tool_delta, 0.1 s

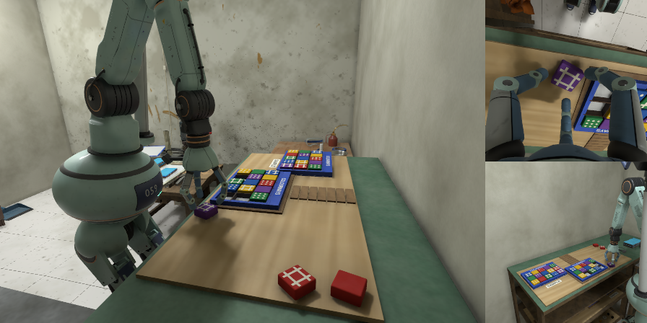R -119 307 678, 0 100 0, 60 0 80, 65, tips 0 -40 147, 35 20 146, -35 20 147. Base. Camera 366, -1 29 96, 100 5 0

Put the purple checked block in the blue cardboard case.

R500501508500500500501t500500500i500500500m500500500
